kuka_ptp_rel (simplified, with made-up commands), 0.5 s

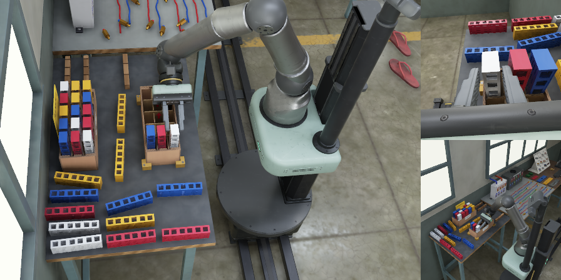R joints -34 26 -48 127 79 91 30, 432 152 940, 1 91 -41, 100 0 2, 30. Torso joints 408. Base. Camera 562 994 2093, -16 -56 -81, -98 15 9

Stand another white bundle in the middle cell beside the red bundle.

PTP_REL {A1 -1.13, A2 -3.03, A3 -0.97, A4 -0.93, A5 -2.00, A6 -0.89, A7 3.84}
GRIP(25.9)
